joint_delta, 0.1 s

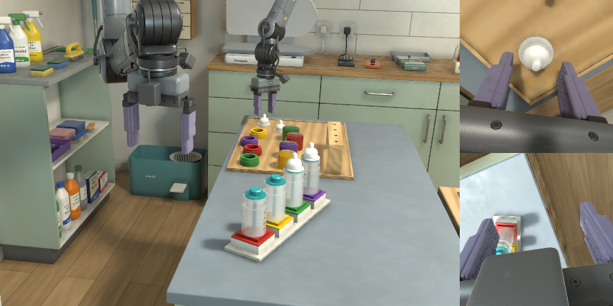R joints 1 1 30 114 0 -116 40, 369 -436 282, 0 0 -100, -94 -35 0, 94. L joints 13 78 -124 96 21 -17 -108, -58 503 59, 0 0 -100, -32 -95 0, 50. Torso joints 719. Base. Camera 1040 -1088 605, -58 74 -35, 78 62 2

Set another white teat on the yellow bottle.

L489460507453497501524500
